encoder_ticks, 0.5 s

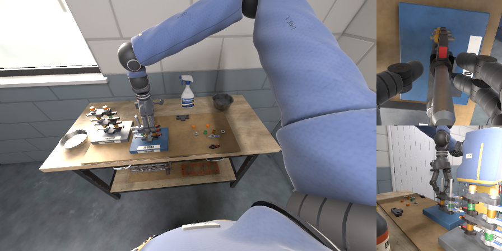R joints 116 15 -115 111 -65 17 11, 666 44 156, 0 1 -100, -99 12 0, 38, tips 0 -31 176, 15 30 178, -15 30 178. Torso joints 698. Base. Head -15 45. Camera 135 -24 655, 67 -18 -72, -26 -97 0
3370,2222,744,3313,1313,2244,2177,38,0,-31,176,15,30,178,-15,30,178,698,0,0,2048,1876,2564

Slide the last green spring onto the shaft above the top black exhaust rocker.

3371,2247,739,3334,1311,2235,2170,39,0,-32,176,15,30,178,-15,31,178,698,0,0,2048,1876,2564
